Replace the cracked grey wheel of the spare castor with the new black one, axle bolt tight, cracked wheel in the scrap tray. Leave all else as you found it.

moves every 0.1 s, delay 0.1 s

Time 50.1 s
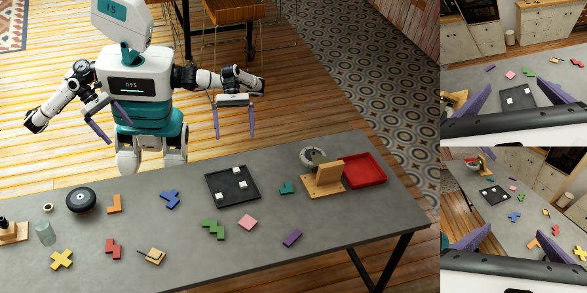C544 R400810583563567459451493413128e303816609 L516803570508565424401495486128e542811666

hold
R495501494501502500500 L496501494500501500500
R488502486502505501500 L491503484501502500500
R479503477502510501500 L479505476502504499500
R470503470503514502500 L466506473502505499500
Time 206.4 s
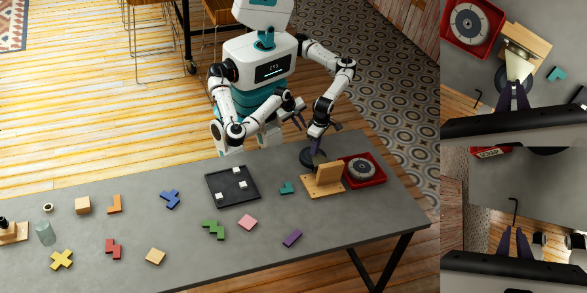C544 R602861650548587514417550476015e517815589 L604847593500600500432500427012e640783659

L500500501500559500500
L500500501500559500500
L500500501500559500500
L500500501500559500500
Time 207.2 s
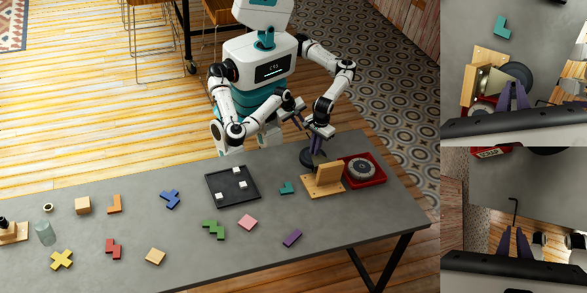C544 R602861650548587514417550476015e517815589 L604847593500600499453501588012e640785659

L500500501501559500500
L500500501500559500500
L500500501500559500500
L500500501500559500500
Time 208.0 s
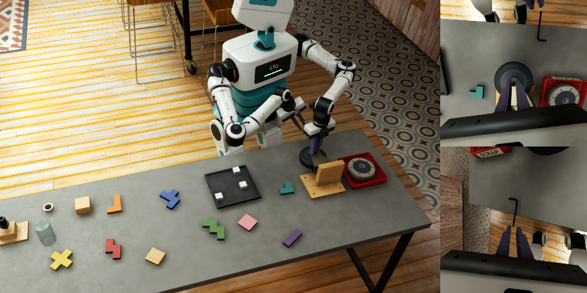C544 R602861650548587514417550476015e517815589 L604847593500600500593500536012e640786659

L500500501500555500510
L500500501501534500509
L500500501501512500500
hold
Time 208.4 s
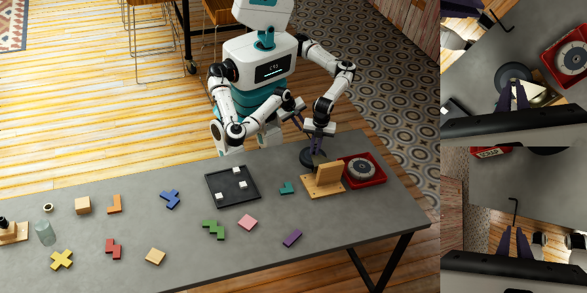C544 R602861650548587514417550476015e517815589 L604847593500600500596500474021e640786659

L501500500500495500500
L501500499500474500500
L500500499500453500500
L499500500500443500500
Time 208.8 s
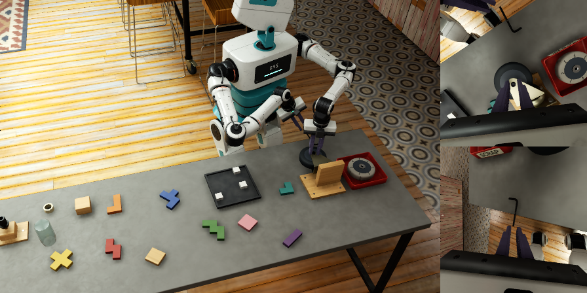C544 R602861650548587514417550476015e517815589 L604847593500600500599500510021e640786659

L500500500500441500500
L500500500500441500500
L500500500500442500500
L500500500500442500500
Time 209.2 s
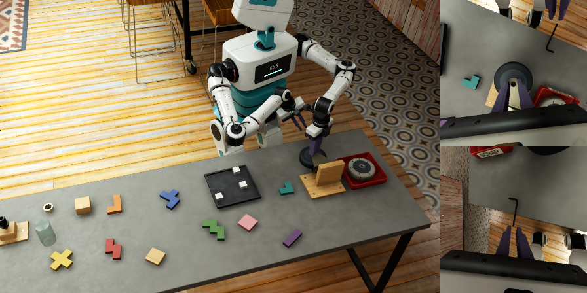C544 R602861650548587514417550476015e517815589 L604848593500600500563500578021e640786659

L500500500500441500500
L500500500500441500500
L500500500500441500500
L500500500500441500500
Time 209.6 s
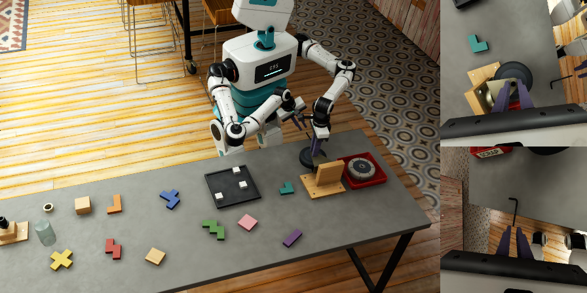C544 R602861650548587514417550476015e517815589 L604848593500600500468500595021e640785659

L500500500500441500500
L500499500500442500500
L500499500500442500500
L500500500500441500500
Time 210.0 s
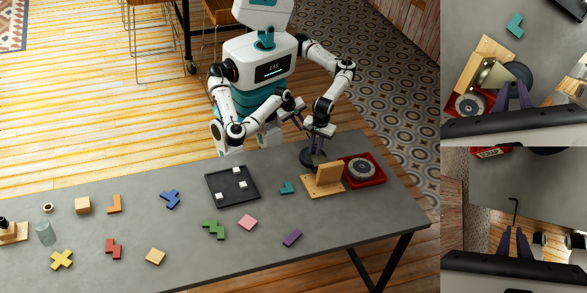C544 R602861650548587514417550476015e517815589 L604847593500600500411500545021e640785659

L500500500500441500500
L500500500500441500500
L500500500500441500500
L500500500500442500500
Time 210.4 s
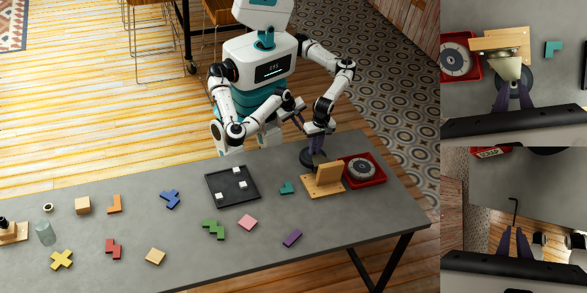C544 R602861650548587514417550476015e517815589 L604847593500600500415500448021e640784659

L500500500500442500500
L500500500500441500500
L500500500500445500500
L500500500500466500500
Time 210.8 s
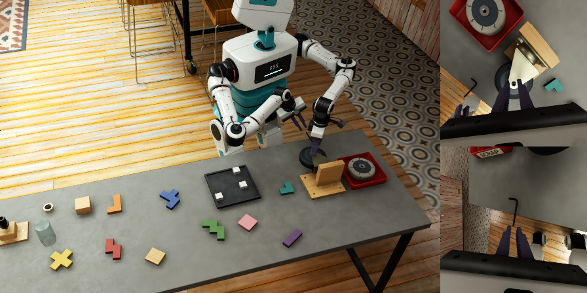C544 R602861650548587514417550476015e517815589 L604847593500600500476500403021e640783659

L500500500500488500500
hold
hold
L500500500500478500500
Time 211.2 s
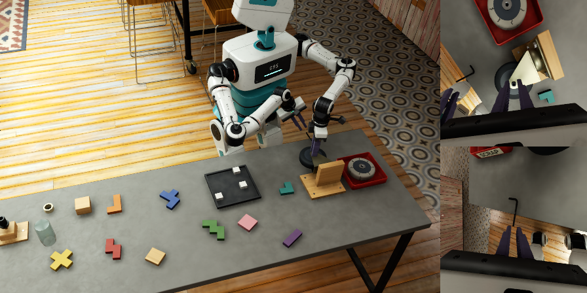C544 R602861650548587514417550476015e517815589 L604847593500600500496500400021e640783659

L500500500500458500488
L500500500500469500500
hold
hold
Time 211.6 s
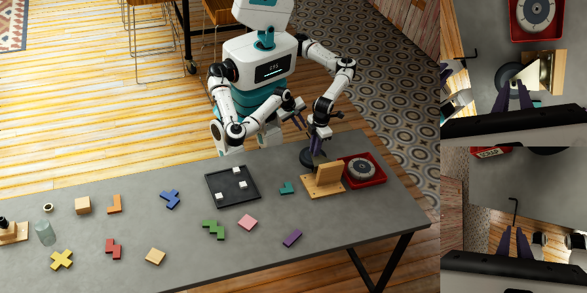C544 R602861650548587514417550476015e517815589 L604847593500600500536500407021e640782659

hold
L500500501501500500495
hold
L500500501500500500495
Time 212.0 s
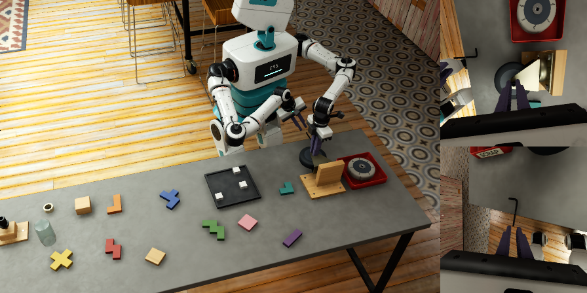C544 R602861650548587514417550476015e517815589 L604847593500600500536500407012e640782659

L500500500500504500500
L500500500500525500500
L500500501500547500500
L500500501500557500500
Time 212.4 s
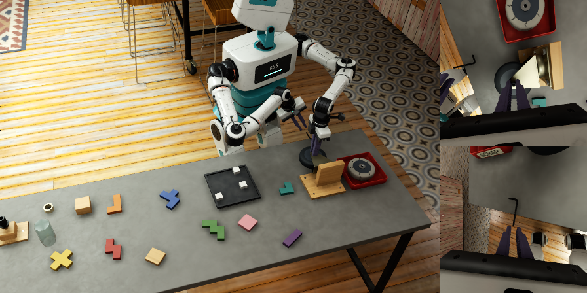C544 R602861650548587514417550476015e517815589 L604847593500600500511500401012e640782659

L500500501500559500500
L500500501500559500500
L500500501500558500500
L500500501500559500500
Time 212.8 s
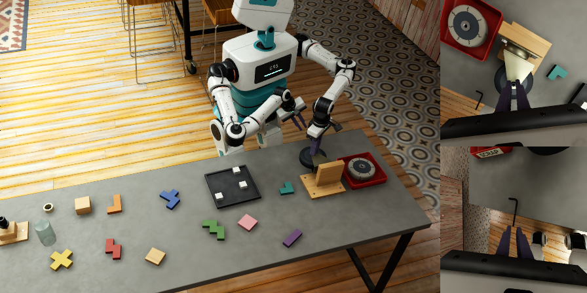C544 R602861650548587514417550476015e517815589 L604847593500600500429500429012e640784659

L500500501500559500500
L500500501500559500500
L500500501500559500500
L500500501500559500500
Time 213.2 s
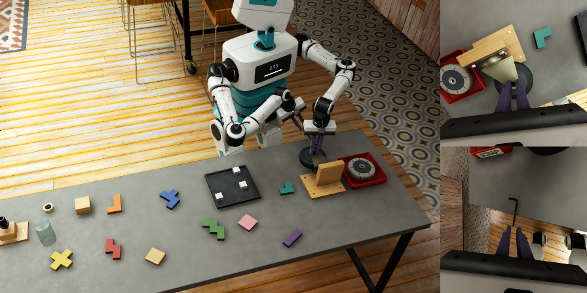C544 R602861650548587514417550476015e517815589 L604848593500600500401500512012e640784659

L500500501500558500500
L501500501500558500500
L501500501500559500500
L501500501500559499500
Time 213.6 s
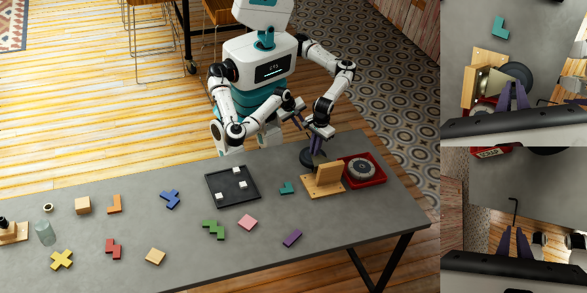C544 R602861650548587514417550476015e517815589 L604848593500600500447500585012e640785659

L501500501500559499500
L501500501500559500500
L501500501500559500500
L501500501500558499500
